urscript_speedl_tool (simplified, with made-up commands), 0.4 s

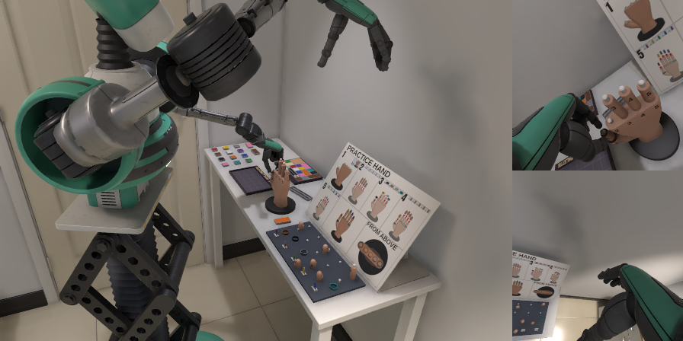R 195 161 777, 0 100 0, 100 0 -5, 96, tips 15 -12 123, 21 106 124, 4 106 125, -13 107 122, -28 104 102. L 73 660 1262, 4 100 1, -91 4 -42, 7, tips 15 -31 124, 15 -62 126, 6 -44 71, -10 -40 62, -22 -40 57. Base. Camera 792, 1 47 88, 100 -1 0

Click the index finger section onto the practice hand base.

right: speedl(in_tool([0.000, 0.000, 0.000, 0.00, 0.00, 0.00]), a=5)
right: rq_move(0)
right: set_thumb([0.000, 0.000, 0.000])
right: set_index([0.000, 0.000, 0.000])
right: set_middle([0.000, 0.000, 0.000])
right: set_ring([0.000, 0.000, 0.000])
right: set_little([0.000, 0.000, 0.000])
left: speedl(in_tool([0.000, -0.002, -0.027, 0.00, 0.00, 0.00]), a=5)
left: rq_move(235)
left: set_thumb([0.002, 0.003, 0.001])
left: set_index([-0.002, -0.003, -0.001])
left: set_middle([0.001, 0.001, 0.006])
left: set_ring([0.000, 0.001, 0.003])
left: set_little([0.000, 0.001, 0.003])
set_base([0.000, 0.000, 0.000])
